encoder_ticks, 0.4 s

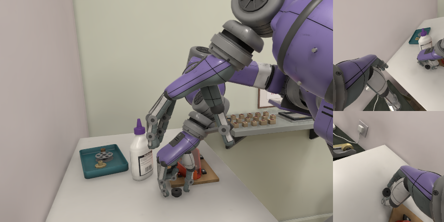R joints 139 10 -106 107 -116 67 -91, 487 108 918, -1 0 -100, 95 31 -1, 22, tips 15 21 124, 15 73 126, 6 44 74, -10 40 66. L joints -43 105 112 118 91 -89 32, 458 285 1108, 0 0 -100, -98 20 0, 96, tips 15 12 123, 21 -106 124, 4 -106 125, -13 -107 122. Torso joints 348. Base. Camera 491 721 1261, 1 -97 -23, -100 0 -5
3626,2159,838,3270,724,2812,1013,22,15,21,124,15,73,126,6,44,74,-10,40,66,1558,3240,3326,3385,3084,1032,2414,96,15,12,123,21,-106,124,4,-106,125,-13,-107,122,348,0,0,2048

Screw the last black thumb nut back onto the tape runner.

3626,2159,838,3270,724,2812,1013,12,15,27,124,15,65,126,6,44,74,-10,40,65,1558,3240,3326,3385,3084,1032,2414,96,15,12,123,21,-106,124,4,-106,125,-13,-107,122,348,0,0,2048
